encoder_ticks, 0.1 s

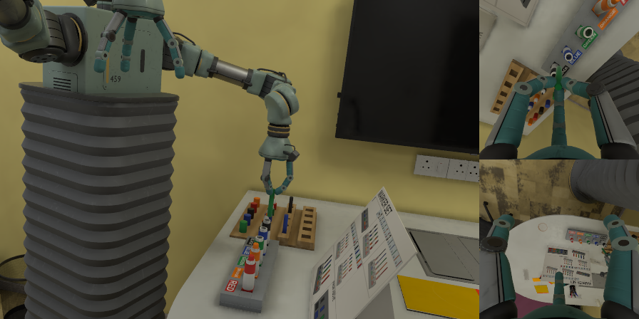R joints 113 52 -80 119 -114 135 112, 377 -242 517, 0 0 -100, 0 100 0, 142, tips 0 -82 147, 71 41 147, -71 41 147. L joints 73 41 -86 106 -137 104 -62, 473 194 213, 0 0 -100, -7 -100 0, 8, tips 0 12 146, 12 -7 146, -9 -5 146. Torso joints 487. Base. Camera 957 -818 534, -50 84 -21, 85 52 9
3332,2636,1136,3405,753,3587,3324,142,0,-82,147,71,41,147,-71,41,147,2877,2513,1068,3251,484,3233,1347,8,0,12,146,12,-7,146,-9,-5,146,487,0,0,2048

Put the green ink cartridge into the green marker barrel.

3332,2637,1137,3405,753,3587,3324,142,0,-82,147,71,41,147,-71,41,147,2888,2413,1062,3192,477,3246,1381,0,0,2,141,-1,1,139,4,2,138,487,0,0,2048
